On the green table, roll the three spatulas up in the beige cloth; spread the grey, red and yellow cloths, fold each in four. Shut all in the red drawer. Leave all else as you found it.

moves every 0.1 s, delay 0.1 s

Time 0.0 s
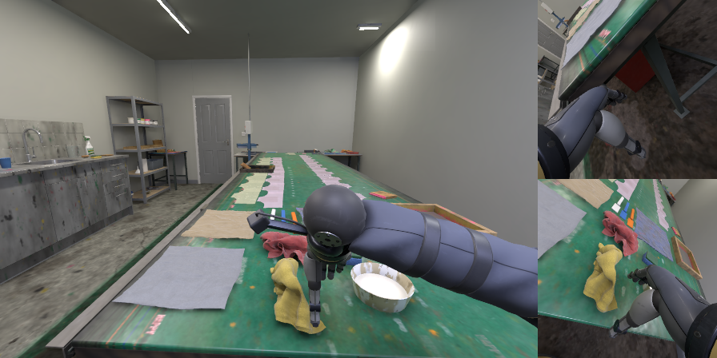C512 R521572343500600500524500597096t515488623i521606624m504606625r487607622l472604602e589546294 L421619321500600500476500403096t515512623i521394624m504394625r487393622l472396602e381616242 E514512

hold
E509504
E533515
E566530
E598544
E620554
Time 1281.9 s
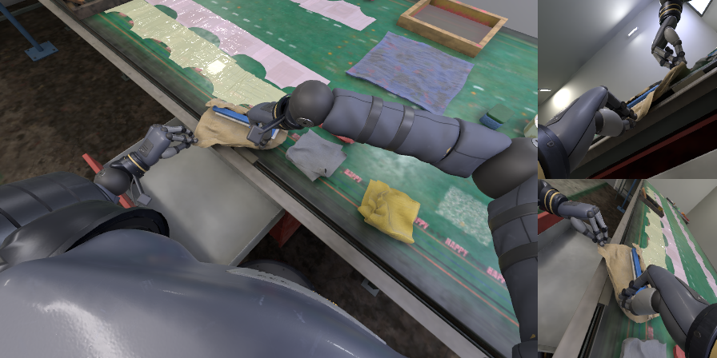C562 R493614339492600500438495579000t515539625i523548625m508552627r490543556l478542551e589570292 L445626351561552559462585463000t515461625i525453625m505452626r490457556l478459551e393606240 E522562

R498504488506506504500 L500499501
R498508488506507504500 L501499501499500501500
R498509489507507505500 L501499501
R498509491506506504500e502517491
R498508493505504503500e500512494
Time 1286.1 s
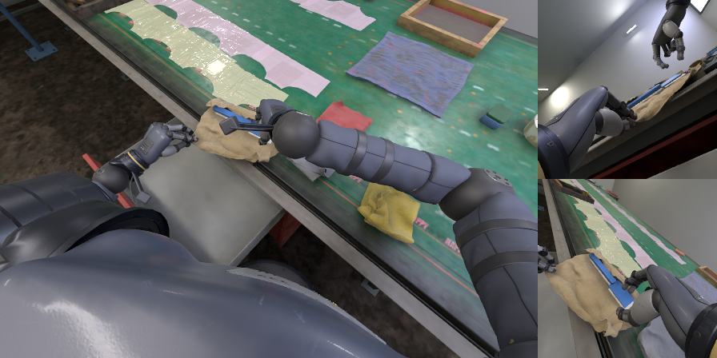C562 R494609346477595522504478598036t515521624i524572626m506573625r490540566l479539560e583585289 L445625352560554559461584462000t515461625i525453625m505452626r490457556l478459551e391605241 E522562

R494498534502517505500e475495511
R495499530502515504500e479486513
R496499525502512503500e484484512
R498500514e491490507
hold
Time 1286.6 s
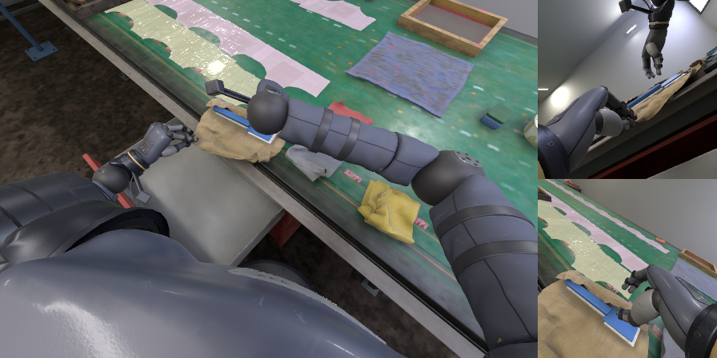C562 R492608362477592531532477592036t515521624i524572626m506573625r490540566l479539560e571581294 L445625352560554559461584462000t515461625i525453625m505452626r490457556l478459551e391605241 E522562

hold
hold
R496500504498503500500t500497500i500504500m500503500e493496503
R492500508496505501500e485490507
R489502510494506502500e481487508
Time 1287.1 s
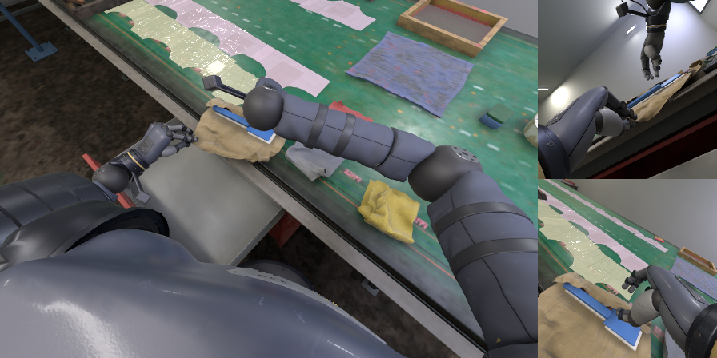C562 R491608363477593530534479591039t515520624i524574626m506574625r490540566l479539560e569579296 L445625352560554559461584462000t515461625i525453625m505452626r490457556l478459551e391605241 E522562

R488504512492507502500e479484508
R490505511492507503500e481484507
R492506508493506503500e484491504
R495509506493505503500e488495502
R497510505494504503500e491497501
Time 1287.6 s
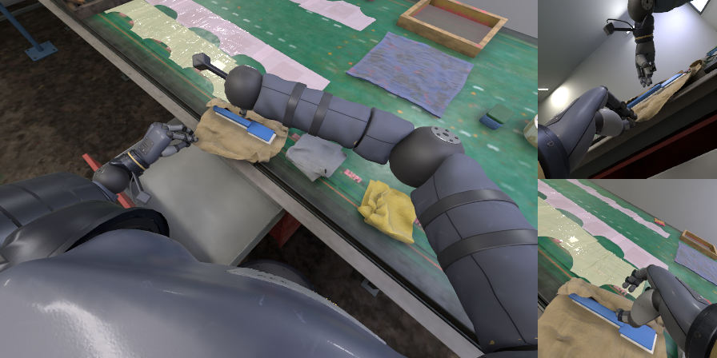C562 R485612369475595518547495588042t515518624i524576626m506576625r490540566l479539560e558572300 L445625352560554559461584462000t515461625i525453625m505452626r490457556l478459551e391605241 E522562

R499510503495503503500e495498501
R500510501496502502500e499498500
hold
R500503500
R500502500500500500500
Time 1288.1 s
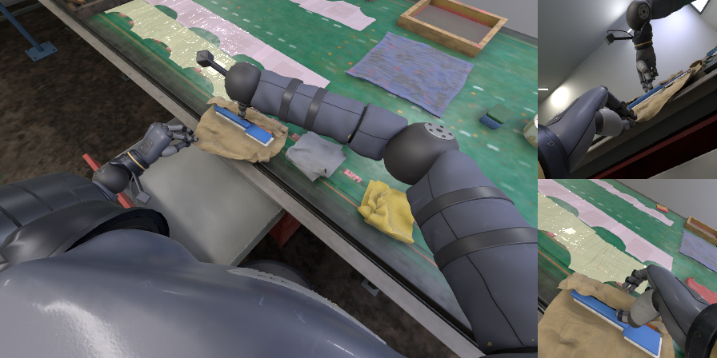C562 R485615369473595514550501587042t515518624i524576626m506576625r490540566l479539560e556571300 L445625352560554559461584462000t515461625i525453625m505452626r490457556l478459551e391605241 E522562

hold
Rt500504501i500495500m500496500
Rt500505501i500494500m500495500
R500502499t500505500i500494500m500495500
R499503499t500506500i500494500m500495500
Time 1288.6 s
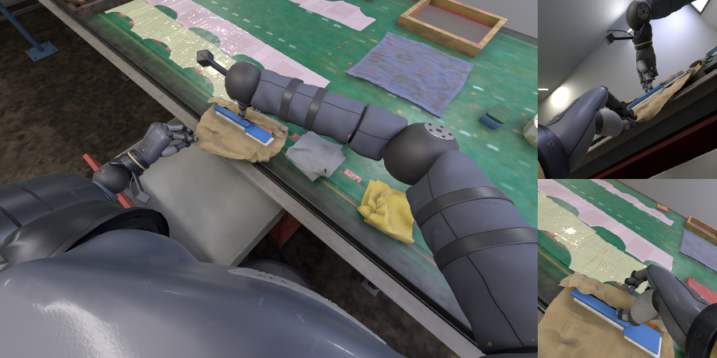C562 R485615369472595514550502587035t515521625i524571626m506572625r490540566l479539560e556571300 L445625352560554559461584462000t515461625i525453625m505452626r490457556l478459551e391605241 E522562

Rt499505500i500494500m500495500
R499503499t500504500i500494500m500495500
Rt500504500i500493500m500495500
R499503498500499500500t500503500i500493500m500495500
R499502498t500503500i500493499m500495500
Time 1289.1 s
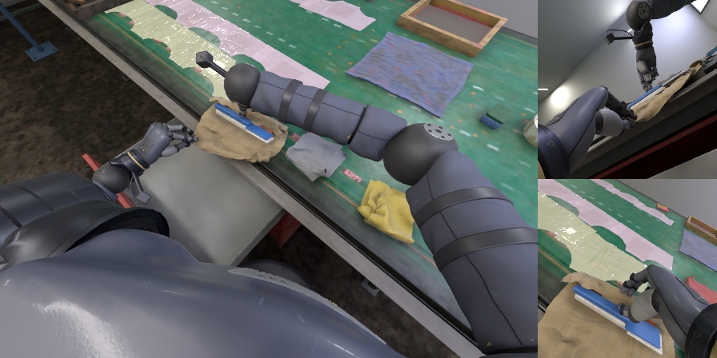C562 R484616369473595514549502587017t516530624i524561626m506564625r490540566l479539560e556571300 L445625352560554559461584462000t515461625i525453625m505452626r490457556l478459551e391605241 E522562

R499501498t499503500i499493499m500495500
Rt499503500i499494500m500495500
R499500499t500504500i500495500m500495500
R499500499t500504500i500495500m500494500
R499500498t500504500i500494499m500494500
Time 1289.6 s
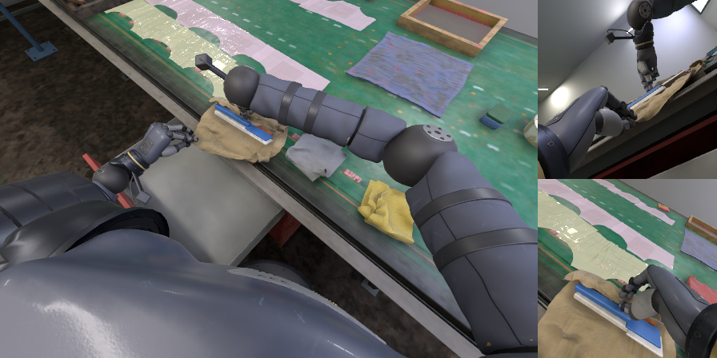C562 R484616368472595513549502587004t515535624i524552626m506556626r490540566l479539560e556572300 L445625352560554559461584462000t515461625i525453625m505452626r490457556l478459551e391605241 E522562

Rt500504500m500494500
Rt500504500m500494499
Rt500505500m500494499
Rt500505500
Rt500507499
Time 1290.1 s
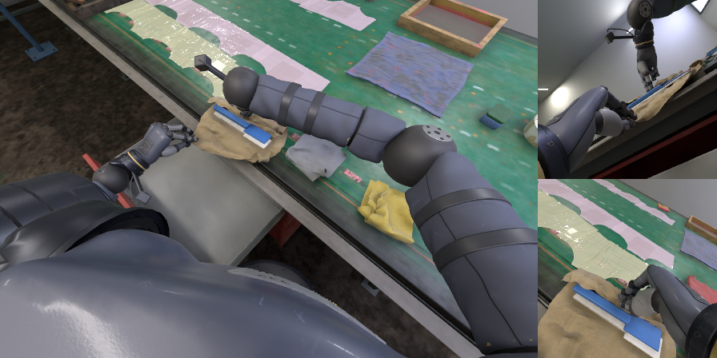C562 R484616368472595513549502587000t515538625i524548625m507550626r490540566l479539560e556572300 L445625352560554559461584462000t515461625i525453625m505452626r490457556l478459551e391605241 E522562

Rt500508499
Rt500508499
Rt500510497i499496499m499493497l500500499
Rt501516494i497492497m498490495r500500497l500500497
Rt502523491i496490496m498488493
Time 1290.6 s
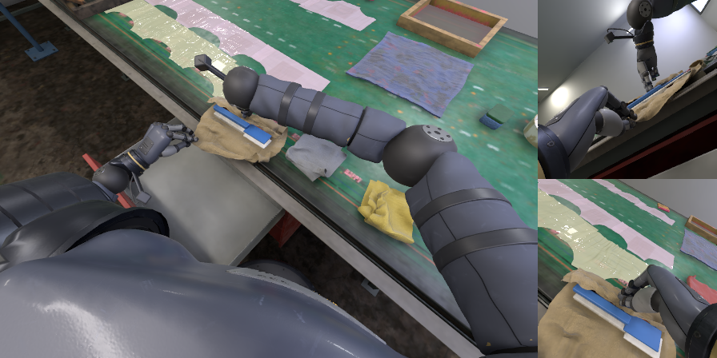C562 R484616368472595513549502587000t515540626i524548625m507550627r490540566l479539559e556572300 L445625352560554559461584462000t515461625i525453625m505452626r490457556l478459551e391605241 E522562

R500499499501500500500r500500497l501500497
R500497498502500500500r500500497l501501498
R500496498502501499500r500500497l501501498
R499494499502501499500t503520493r500500497l500500498
R498493498503501499500r500500497l500500498
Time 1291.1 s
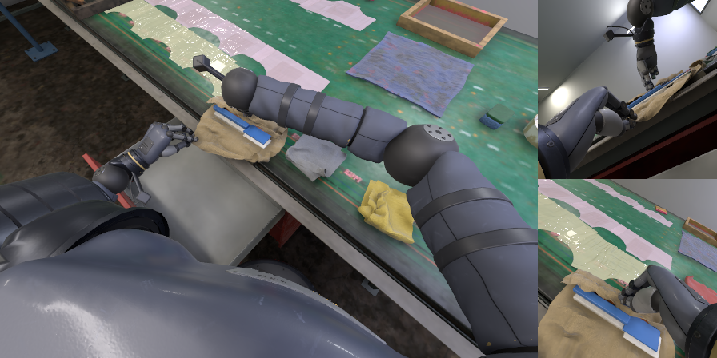C562 R484615367473595516550499587000t514543625i523547625m504549627r491540561l479540555e556572300 L445625352560554559461584462000t515461625i525453625m505452626r490457556l478459551e391605241 E522562

R499494498503501499500l500500498
R499495498502501499500r500501498l500501498
R500496499
R500498499r499501499l500501499
Rr499501499l500501499
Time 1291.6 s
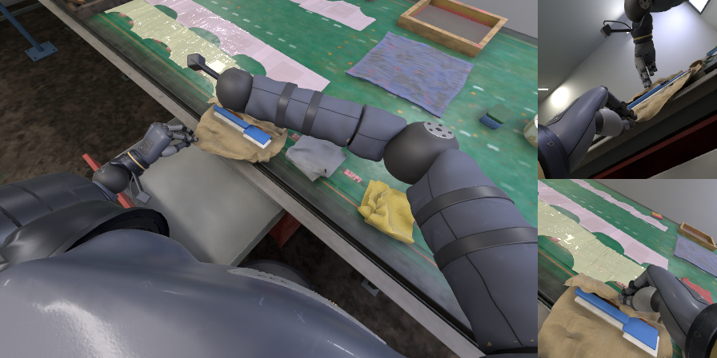C562 R483612367475595520551495586000t514544625i524547625m504549627r491540558l479541552e556571300 L445625352560554559461584462000t515461625i525453625m505452626r490457556l478459551e391605241 E522562

hold
Rr500501499
R500499500r500502499
R499496499501500499500
R498492497502500499500
R497490495503500500500
R497491494503500500500
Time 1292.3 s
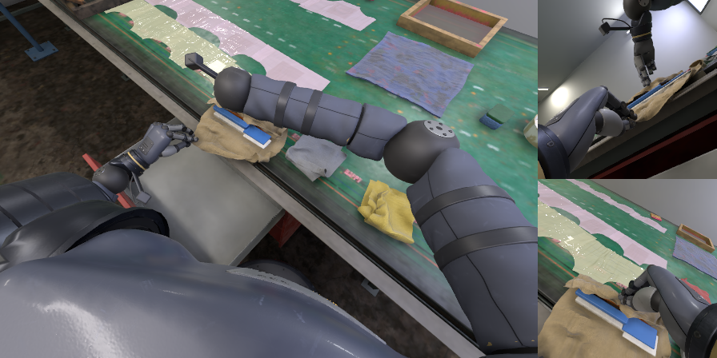C562 R483611366476595521551494586000t514544625i524547625m504549627r490543556l478542551e556570300 L445625352560554559461584462000t515461625i525453625m505452626r490457556l478459551e391605241 E522562

R496495491503499500500e501496501
R494499489503499500500
R494501487503499500500
R493502486503499500500
R494503487504499501500
